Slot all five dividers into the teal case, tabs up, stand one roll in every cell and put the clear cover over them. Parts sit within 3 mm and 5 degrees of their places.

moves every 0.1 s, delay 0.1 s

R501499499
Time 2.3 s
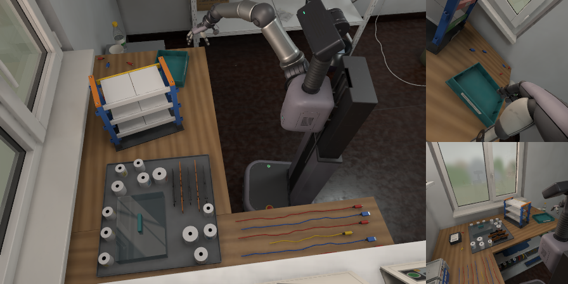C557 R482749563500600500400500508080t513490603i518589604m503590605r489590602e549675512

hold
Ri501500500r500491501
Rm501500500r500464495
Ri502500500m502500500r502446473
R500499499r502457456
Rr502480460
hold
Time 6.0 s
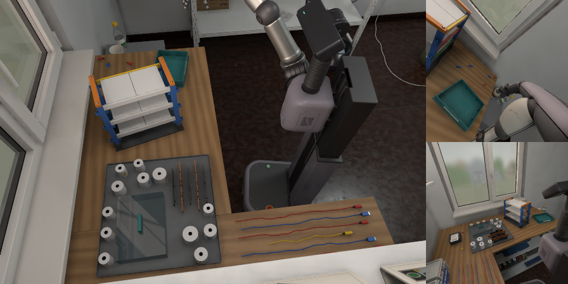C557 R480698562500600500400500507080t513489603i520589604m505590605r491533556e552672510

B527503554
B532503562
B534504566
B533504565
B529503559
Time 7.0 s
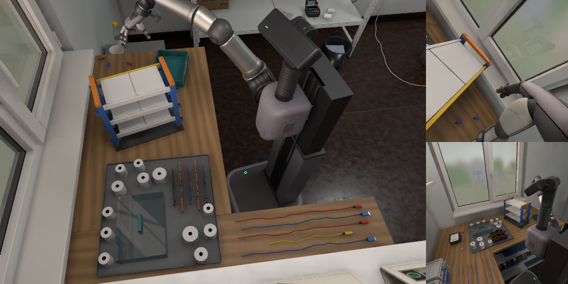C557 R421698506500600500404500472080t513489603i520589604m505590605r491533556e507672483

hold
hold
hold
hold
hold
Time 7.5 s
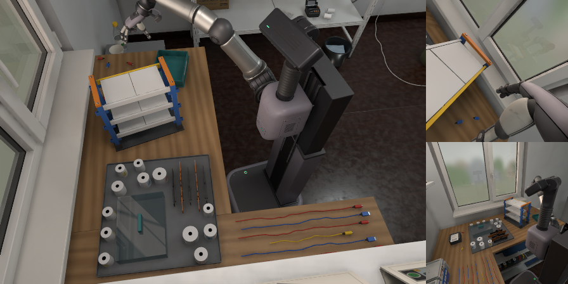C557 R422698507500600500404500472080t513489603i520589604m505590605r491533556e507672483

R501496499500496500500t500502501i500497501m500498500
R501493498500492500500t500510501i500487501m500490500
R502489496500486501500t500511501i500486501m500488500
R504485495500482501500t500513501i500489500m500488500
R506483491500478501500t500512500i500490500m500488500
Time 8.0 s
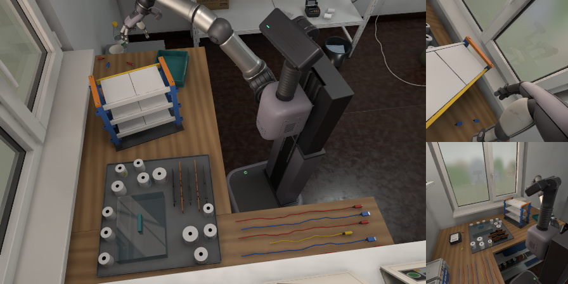C557 R422696506500600500407500464069t513498605i520577606m505581605r491533556e506673486

R508483487499476501500t500512500i500489500m500488500
R510485481499475501500t500511500i500489500m500488500
R512485477499475501500t500511500i500488500m500488500
R515485472499475501500t500510500i500488500m500488500
R517485468499475500500t500510500i500494500m500492500
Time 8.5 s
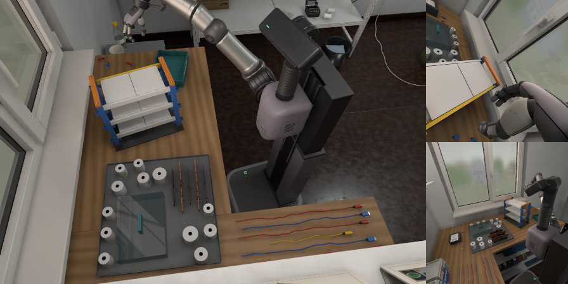C557 R424690501499600499424498435035t513514605i520562606m505563605r491533556e502679493

R519486463499475500500t500504500i500495500m500494500
R520486460499476500500t500505500m500496500
R522486456500476500500t500503499i500496499m500498499r500500499
R524486453499475501500t501512497i499493498m500494498r500500498
R525486451499475501500t500502500i500500499m500499500r500501500
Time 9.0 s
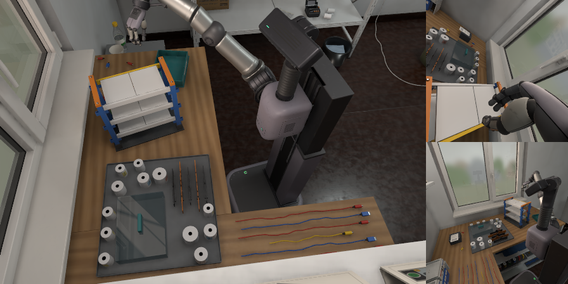C557 R432684486499600498451497413016t513524605i520553606m505553605r491533556e501679490

R526487450499475500500m500501501
R526488448499475500500i501504501r500500501
R527489447499475500500
R527490445499475500500
R528492445499475500500e507493472
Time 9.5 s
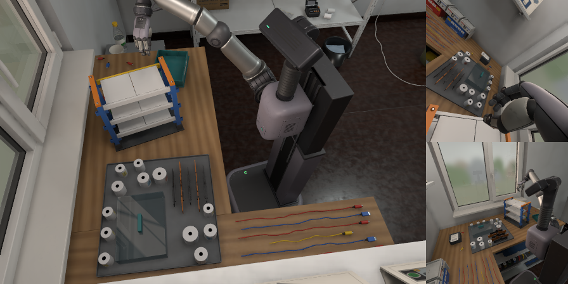C557 R442679465499600496486496401014t513526605i520553605m505553605r491534556e505673481

R528494445499475500500
R527497445499476500500
R527499444499476500500e505498480
R528502444499475499500e503500483
R528504445499475499500e502501483
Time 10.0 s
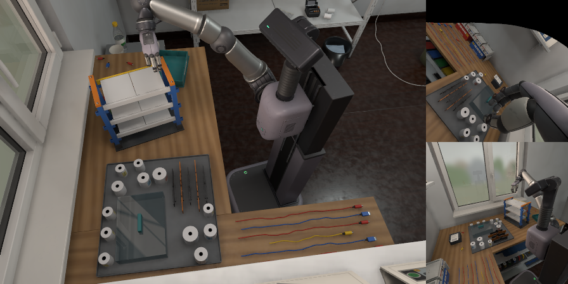C557 R453677442501600495522495403014t513526605i520553605m505553605r491534556e508671470

R527508445499475499500e501503480
R527513446499475500500e502503477
R527519446499475500500
R526525447499476500500
R525532449499476499500
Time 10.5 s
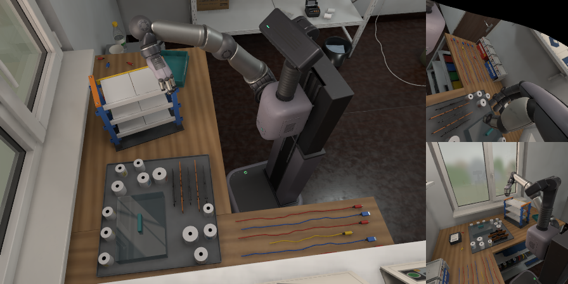C557 R464681419503600495555494417014t513526605i520553605m505553605r491534556e509672461

R524539451499476499500e502507476
R523545453499476499500e499509480
R522551457499476499500e495511483
R520556461499477499500e493514483
R518560466499478499500e491517483
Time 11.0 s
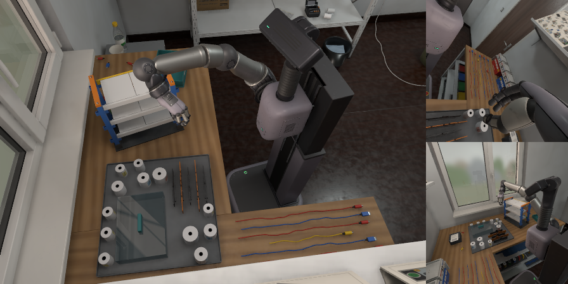C557 R474698399506600496580492441014t513526605i520553605m505553605r491534556e510675451

R516562469500479500500e490520483
R514565473500480500500e487524483
R512566477500481500500e486527483
R510568481499482499500e486530482
R509569484499482499500e485535483
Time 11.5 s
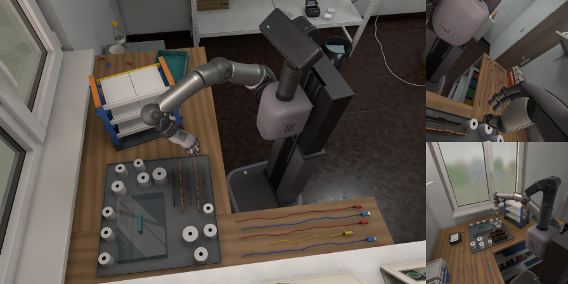C557 R480725386508600498594491468014t513526605i520553605m505553605r491534556e505684444

R507569487499482499500e486538482
R506570489500482500500e486543483
R505569491500483500500e489546482
R504568493500483500500e493549482
R503560496500485500500e496546484
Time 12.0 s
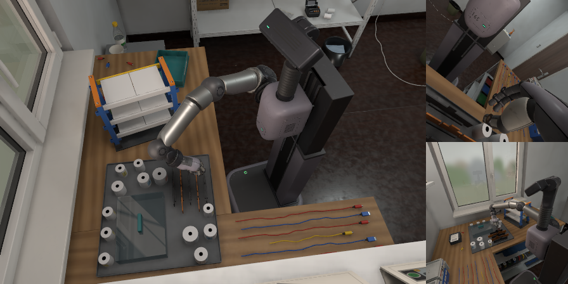C557 R483754381510599500599490494014t513526605i520553605m505553605r491534556e499700436

R502549498500488500500e498540487
R501535499500492500500
R501522500500495500500
R501512500
hold
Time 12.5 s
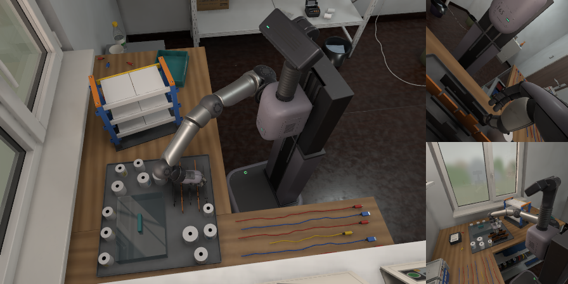C557 R484774380511599501599489510014t513526605i520553605m505553605r491534556e498716431

hold
hold
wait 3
R501499501
hold
hold
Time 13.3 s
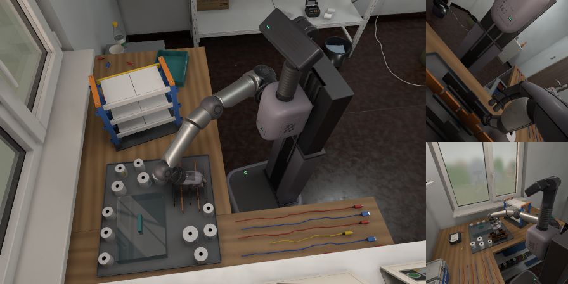C557 R484775380511599502599489511014t513526605i520553605m505553605r491534556e498717431

hold
R500506501
R500514501
R500524501
R500528500
R500524500
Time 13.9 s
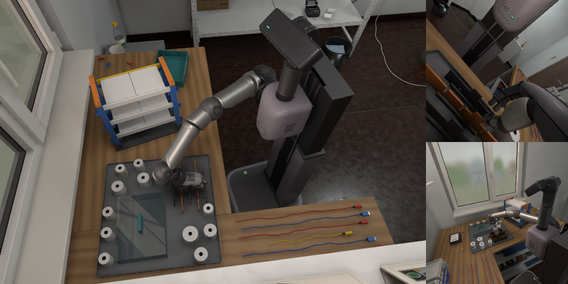C557 R484779380511599502599489511014t513526605i520553605m505553605r491534556e498719430

R500516500499500500500
hold
hold
hold
R501500500
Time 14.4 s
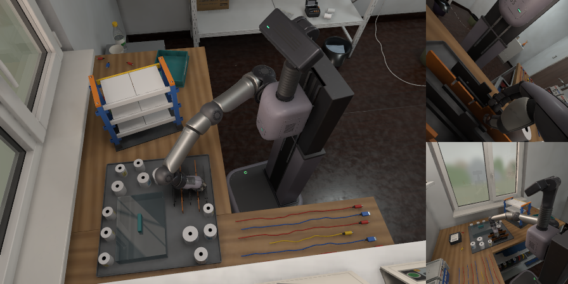C557 R483786380511599501599489511014t513526605i520553605m505553605r491534556e498725430

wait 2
R501500500t500506500i500495500m500495500
R501501500
Rt500506500i500494500m500494500
Rt500506500i499494500m500494500
Rt500505500i500494500m500494500
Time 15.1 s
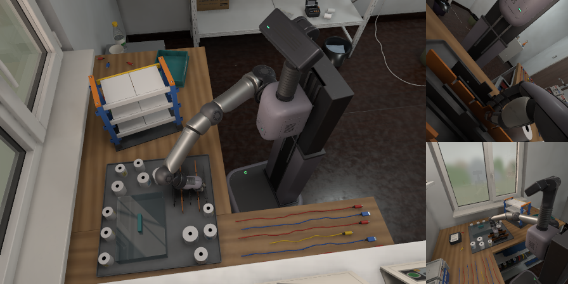C557 R483787380511599501599489511003t513532605i520548606m505547606r491534556e498725430

Rt500507498i499496499m500497498
Rt502522490i498491495m499491494r500500498
Rt505534479i496485491m499485489
Rt506536476i495482490m498482489r500500497
R501497501i495481490m499481488
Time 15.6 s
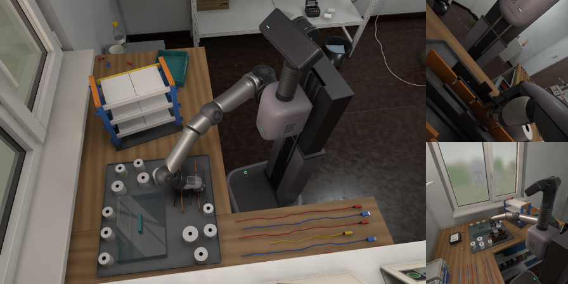C557 R483787380511599501599489511000t512536604i519545605m504545605r491534554e498725430

R501489501i496480490r500500498
R500477500r500500498
R500459500r500500498
R501445500500501500500
R501435501500505500500t505534478r500500498
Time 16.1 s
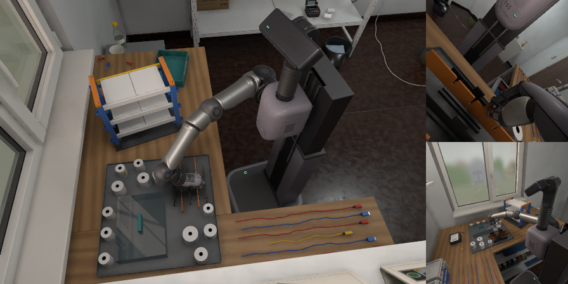C557 R483778380511599501599489511000t513536604i520545605m505545605r491534551e498720431

R501431502500511500500
R500430505500517499500
R500430509500521499500r500501498
R499431514500523499500
R499432519500524499500
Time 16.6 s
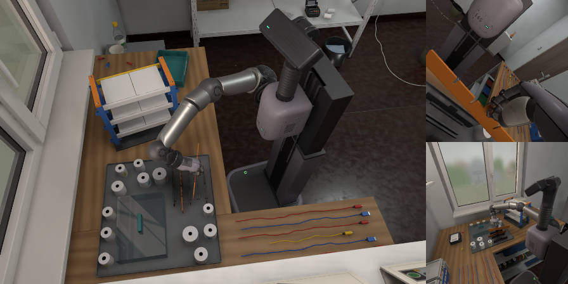C557 R483750382511599499599489491000t513536604i520545605m505545605r491534548e497701438

R497434525500525499500
R496436530500525499500r500501499
R495439536500524500500
R494443542500524500500
R493447547500524500500e521466551
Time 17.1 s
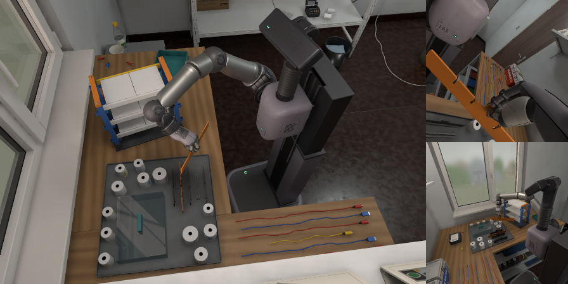C557 R481723393510599495590489457000t513536604i520545605m505545605r491536547e500681457

R493450551500524499500
R492454554500524499500
R491458557500524499500
R490463560500524500500
R490467562500524500500
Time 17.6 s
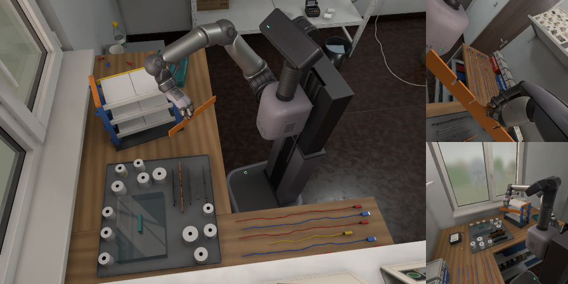C557 R477703415508599491569488428000t513536604i520545605m505545605r491536547e510670479

R490471564500524500500
R489475565500523499500
R489479566500523499500
R489482567500523499500
R489486568501523500500e516515545
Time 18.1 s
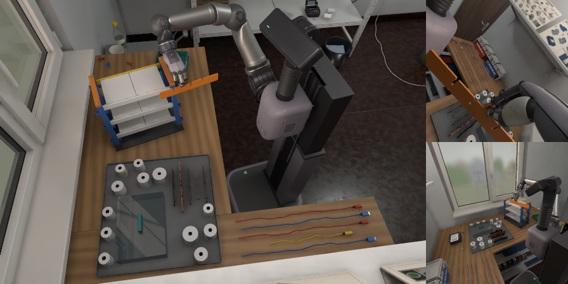C557 R471692443505599488540487409000t513536604i520545605m505545605r491536547e520668499

R489489568501523500500e506529552
R488493569501523500500e499540555
R487495569500524500500e498543549
R487498569500524500500e499541541
R488499569500524500500e500538533
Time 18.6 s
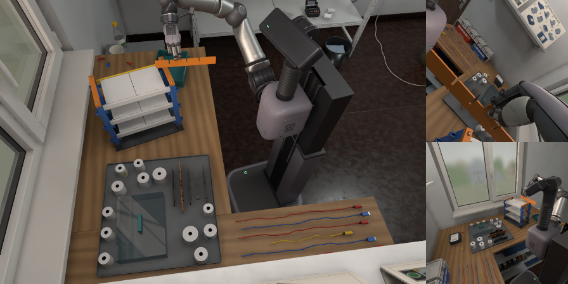C557 R466688472501599487508487401000t513536604i520545605m505545605r491536547e523679520

R488502569500523500500e500534527
R488504569500523500500e501530521
R488507569500523500500e501527517
R488510568501523500500e502524514
R489514567501523500500e501522513
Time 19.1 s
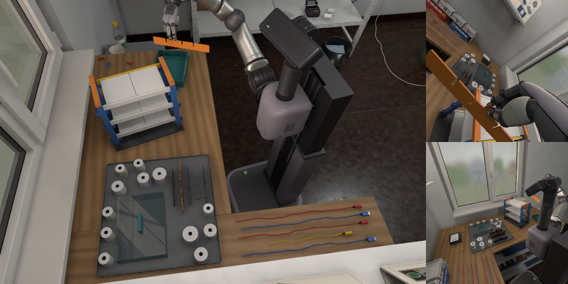C557 R460690502497599486474486404000t513536604i520545605m505545605r491536547e523693531

R489517566501523500500e500522511
R489521566500524500500e498523510
R489524565500524500500e497523508
R489528563500524500500e499523507
R489532560501524500500e498523507
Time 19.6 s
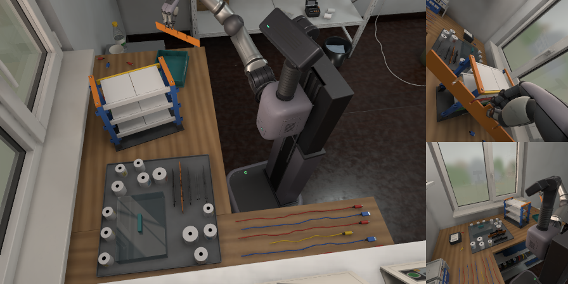C557 R455698530492599488443486419000t513536604i520545605m505545605r491536547e523703536

R490536558501524500500e501524507
R490540556501524500500e503524507
R491545552501524500500e506525509
R492548549501524500500e509528509
R492552544500524500500
